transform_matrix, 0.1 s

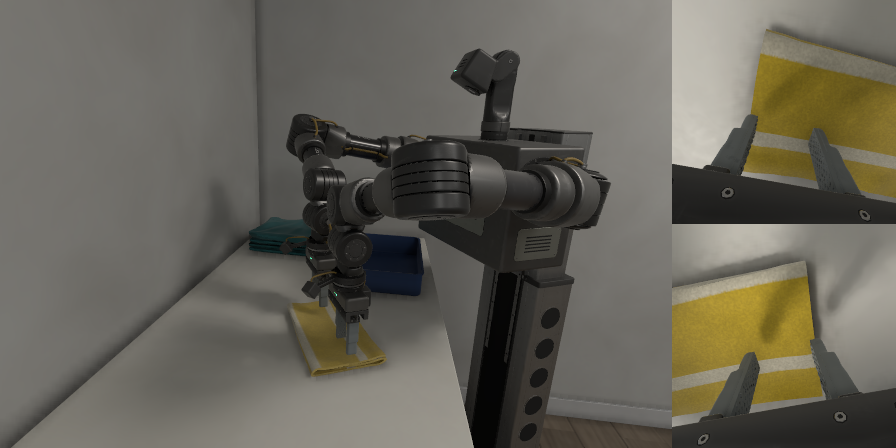R 459 -72 49, -1 0 -100, 0 -100 0, 52. L 462 133 48, -1 0 -100, 0 -100 0, 52. Base. Camera 724 817 503, -31 -91 -27, -95 31 3
right matrix: 1.000 0.004 -0.005 0.459 0.004 -1.000 -0.004 -0.072 -0.005 0.004 -1.000 0.049; gripper: 0.052
left matrix: 1.000 0.003 -0.005 0.462 0.003 -1.000 0.001 0.133 -0.005 -0.001 -1.000 0.048; gripper: 0.052
base: 0.000 0.000 0.000

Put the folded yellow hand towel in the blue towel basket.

right matrix: 1.000 0.002 -0.003 0.459 0.002 -1.000 -0.002 -0.072 -0.003 0.002 -1.000 0.035
left matrix: 1.000 0.000 -0.002 0.461 0.000 -1.000 0.000 0.134 -0.002 0.000 -1.000 0.034
